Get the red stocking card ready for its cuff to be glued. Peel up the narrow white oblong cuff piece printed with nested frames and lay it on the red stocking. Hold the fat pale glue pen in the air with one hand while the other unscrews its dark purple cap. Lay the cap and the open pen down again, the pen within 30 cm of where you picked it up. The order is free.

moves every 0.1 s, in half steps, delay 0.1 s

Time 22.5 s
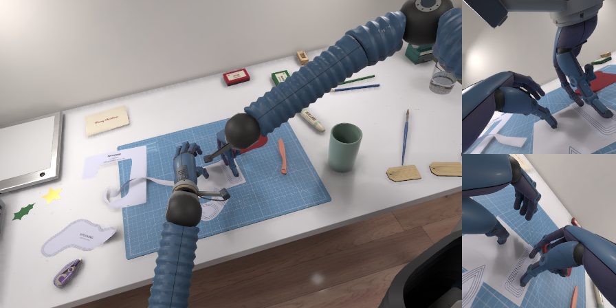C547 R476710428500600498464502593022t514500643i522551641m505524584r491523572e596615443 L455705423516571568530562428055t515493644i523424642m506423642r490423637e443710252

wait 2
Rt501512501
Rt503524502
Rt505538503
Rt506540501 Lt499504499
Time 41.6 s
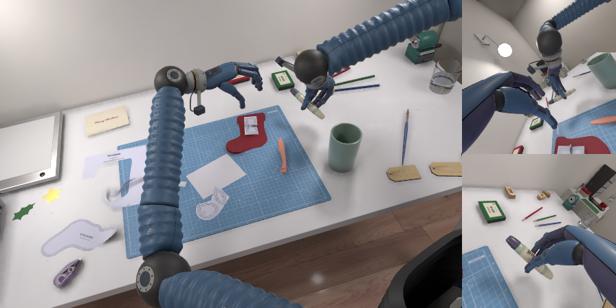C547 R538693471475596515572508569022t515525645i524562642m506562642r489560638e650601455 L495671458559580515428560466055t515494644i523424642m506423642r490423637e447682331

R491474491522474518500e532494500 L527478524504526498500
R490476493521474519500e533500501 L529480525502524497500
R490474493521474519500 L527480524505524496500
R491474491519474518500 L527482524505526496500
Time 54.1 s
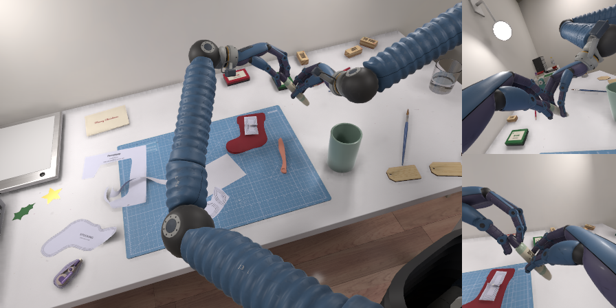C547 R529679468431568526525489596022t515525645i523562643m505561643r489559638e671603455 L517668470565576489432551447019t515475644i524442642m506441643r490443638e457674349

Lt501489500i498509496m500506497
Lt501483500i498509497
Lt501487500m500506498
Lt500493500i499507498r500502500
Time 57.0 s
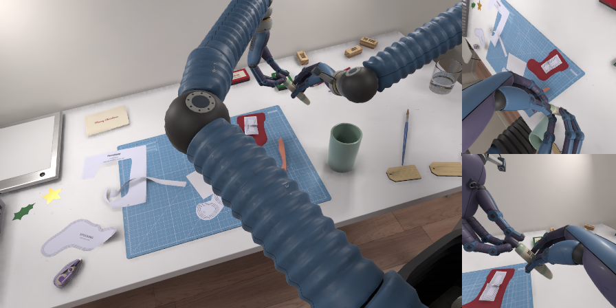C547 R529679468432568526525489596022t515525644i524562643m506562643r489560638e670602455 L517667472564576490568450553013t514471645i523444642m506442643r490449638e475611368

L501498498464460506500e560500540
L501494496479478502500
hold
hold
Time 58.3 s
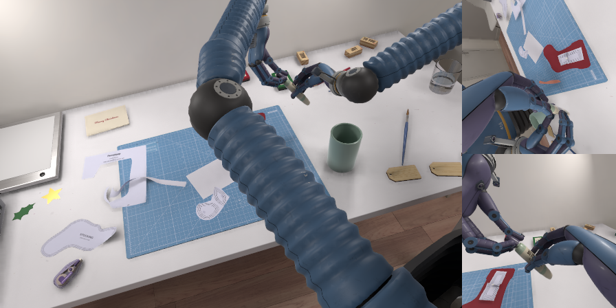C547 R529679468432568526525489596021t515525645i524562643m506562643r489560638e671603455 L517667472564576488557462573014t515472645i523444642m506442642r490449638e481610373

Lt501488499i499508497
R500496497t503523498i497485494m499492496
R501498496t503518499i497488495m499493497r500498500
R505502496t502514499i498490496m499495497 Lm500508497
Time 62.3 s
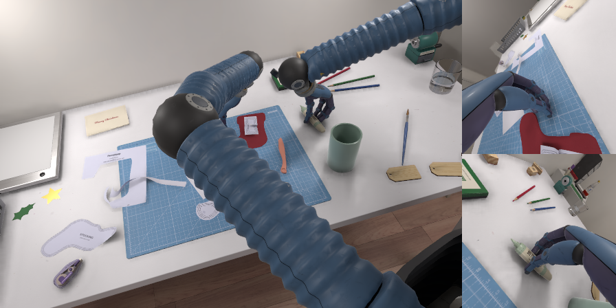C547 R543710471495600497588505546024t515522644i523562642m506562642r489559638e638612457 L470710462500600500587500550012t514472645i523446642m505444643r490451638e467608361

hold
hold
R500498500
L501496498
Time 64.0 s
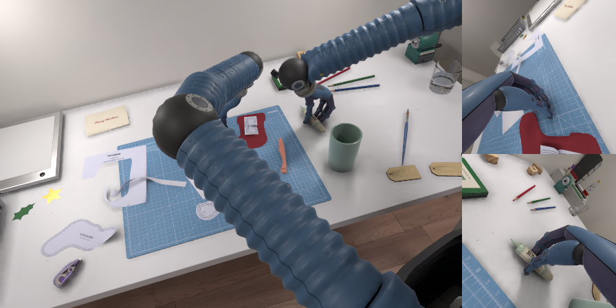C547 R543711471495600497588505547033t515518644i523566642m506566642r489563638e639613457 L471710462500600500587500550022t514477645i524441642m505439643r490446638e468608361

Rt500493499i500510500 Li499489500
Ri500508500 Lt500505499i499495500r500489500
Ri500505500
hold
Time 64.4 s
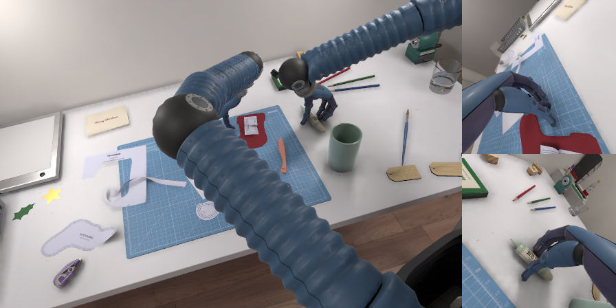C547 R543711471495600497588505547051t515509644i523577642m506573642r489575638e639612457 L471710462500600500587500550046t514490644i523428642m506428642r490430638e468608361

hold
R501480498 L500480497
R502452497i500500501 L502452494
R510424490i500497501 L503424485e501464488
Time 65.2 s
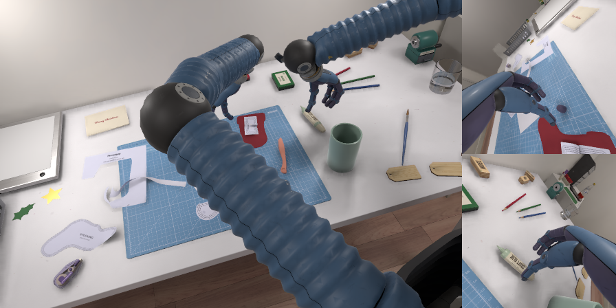C547 R547692468495600498588505547050t515509644i523574642m506574642r489575638e646600455 L472690457500600501587500550045t515488644i523429642m506428642r490428638e465595354

R506480495e496486495
L500494497
hold
hold
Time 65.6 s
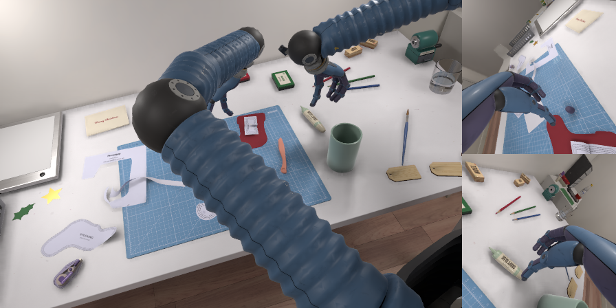C547 R548688468495600497588505547050t515509644i523574642m506574642r489575638e647598454 L472687455500600500587500550045t515488644i523429642m506428642r490428638e465594353

R500494497
hold
R500496497
R500496497
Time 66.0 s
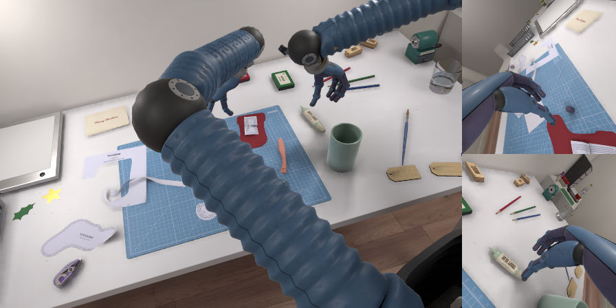C547 R548688467495600497588505547050t515509644i523574642m506574642r489575638e646597454 L472687455500600500587500550045t515488644i523429642m506428642r490428638e465594353

hold
hold
R500496497
hold
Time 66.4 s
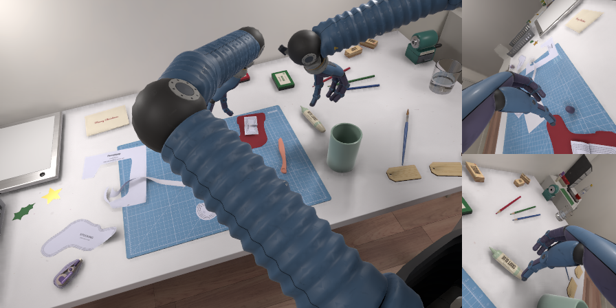C547 R548688467495600497588505547050t515509644i523574642m506574642r489575638e646597454 L472687455500600500587500550045t515488644i523429642m506428642r490428638e465594353

hold
hold
hold
hold
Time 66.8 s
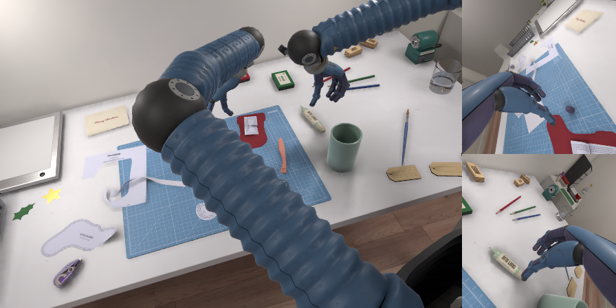C547 R548688467495600497588505547050t515509644i523574642m506574642r489575638e646597454 L472687455500600500587500550045t515488644i523429642m506428642r490428638e465594353

done
